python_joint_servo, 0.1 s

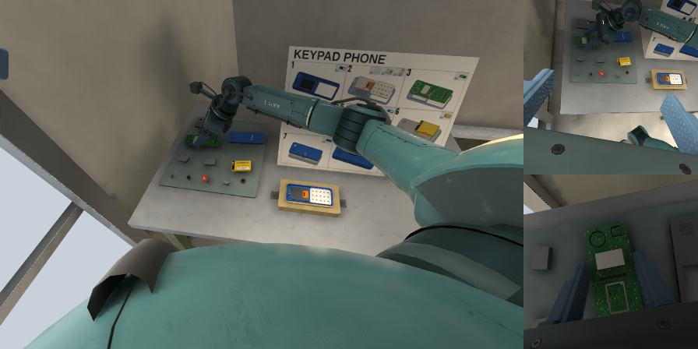R joints 62 24 -66 63 -98 54 -33, 633 -73 28, 31 54 -78, 87 -50 0, 46. L joints 82 34 -21 130 -88 110 42, 350 115 419, 50 -54 -68, -71 -70 3, 110. Torso joints 415. Base. Head -25 52. Camera 97 -32 485, 56 -26 -79, -42 -91 0
right.servo_j([1.081, 0.418, -1.153, 1.098, -1.711, 0.949, -0.570])
right.gripper.move(0.046)
left.servo_j([1.426, 0.588, -0.358, 2.267, -1.535, 1.928, 0.730])
left.gripper.move(0.110)
torso.move(0.415)
base.move(0.000, 0.000, 0.000)
head.move(-0.436, 0.908)

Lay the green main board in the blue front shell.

right.gripper.move(0.043)
